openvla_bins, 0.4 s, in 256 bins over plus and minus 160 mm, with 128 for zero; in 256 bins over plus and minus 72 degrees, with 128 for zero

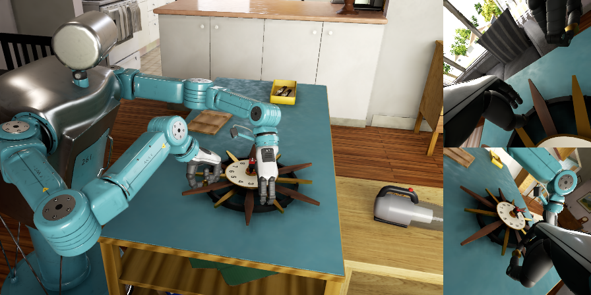R -42 104 987, -1 88 47, 84 -25 48, 4, tips 18 33 106, 18 59 107, 6 45 63. L 113 132 1032, -1 87 48, -12 -48 87, 25, tips 16 -27 124, 21 -66 125, 4 -66 125. Base. Camera 655, 1 -88 -47

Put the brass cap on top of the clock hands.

128 128 128 128 128 128 0 128 128 128 128 128 128 128 128 128 128 123 125 128 128 128 65 128 128 128 128 128 128 128 128 128 128 128 128
